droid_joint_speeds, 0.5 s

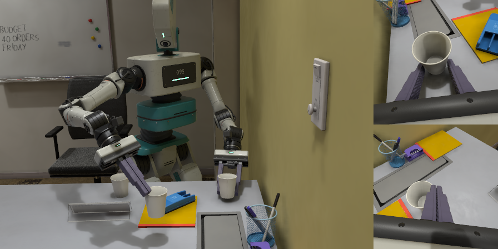R joints 42 71 -32 70 -91 50 -12, 620 -574 918, 74 10 -66, 0 -99 -14, 1. L joints 39 -10 -43 61 -144 44 -20, 597 -196 779, 46 -68 -58, -83 -56 0, 52. Torso joints 313. Camera 1443 -1158 1381, -71 65 -26, 68 73 -4

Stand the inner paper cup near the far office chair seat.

[0.07, -0.23, 0.04, -0.69, 0.08, -0.08, -0.40, 1.00, 0.00, 0.00, 0.00, 0.00, 0.00, 0.00, 0.00, 0.59, 0.000]
